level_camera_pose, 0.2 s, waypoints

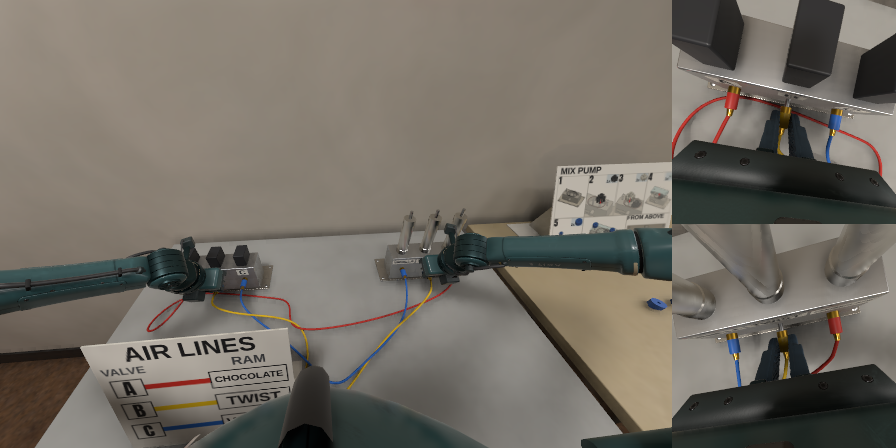R 270 518 411, -3 90 44, 100 -1 9, 13. L -328 520 363, -4 90 43, 100 1 8, 13. Base. Camera 578, 0 63 78, 100 0 0
R568630353497590544600499509013 L418630341496590543600501508013 B500500500

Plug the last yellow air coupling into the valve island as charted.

R567630357497589545600499509000 L418630344496590543600501507000
